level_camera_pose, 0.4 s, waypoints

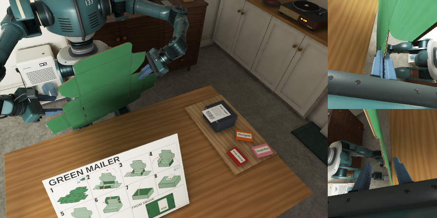R -372 599 553, 48 63 62, 55 33 -77, 45. L -79 625 766, -74 67 -11, -42 -33 84, 2. Base. Camera 1688, 3 74 67, 100 -4 0
R407650388548563562555533423045 L480656441426567489458467584002 B500500500

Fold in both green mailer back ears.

R408651390548563561555533423045 L480656441426566489458467584000
